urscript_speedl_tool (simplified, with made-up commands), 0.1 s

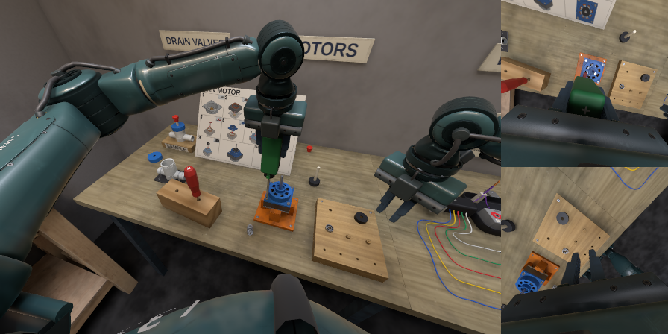R 298 336 239, 0 100 0, 53 0 -85, 18. L 51 256 354, 5 98 20, 96 1 -30, 42. Base. Head 10 41. Camera 514, 0 66 75, 100 0 0

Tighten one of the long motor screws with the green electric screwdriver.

right: speedl(in_tool([0.000, 0.000, 0.000, 0.00, 0.00, 0.00]), a=5)
right: rq_move(214)
left: speedl(in_tool([-0.006, 0.006, 0.012, 0.00, 0.00, 0.00]), a=5)
left: rq_move(181)
set_base([0.000, 0.000, 0.00])
set_head([0.00, 0.00])
